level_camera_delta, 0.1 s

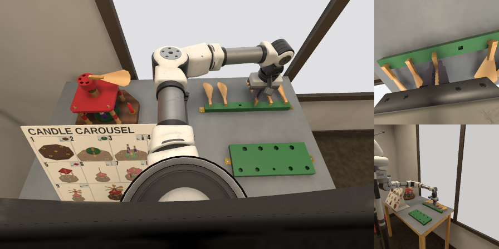R 292 604 484, 0 100 1, -100 0 -3, 9. Base. Head -2 60. Camera 657, 0 87 50, 100 0 0

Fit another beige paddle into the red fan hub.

R491476500500500500491 B500500500
